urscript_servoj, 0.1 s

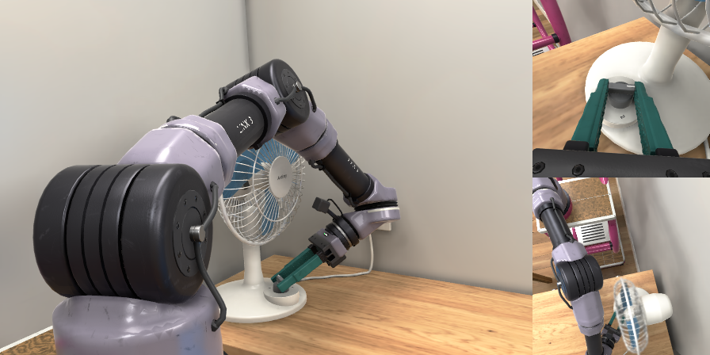R joints -19 74 -24 65 -78 -128 -114, 773 122 54, -67 54 -51, 63 78 0, 30. Camera -138 -514 473, 80 57 -18, 57 -82 -6
servoj([-0.3344, 1.2863, -0.4225, 1.1393, -1.3603, -2.2301, -1.9876])
rq_move(158)

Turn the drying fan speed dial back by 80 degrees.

servoj([-0.3358, 1.2874, -0.4256, 1.1338, -1.3606, -2.2257, -1.9899])
rq_move(110)
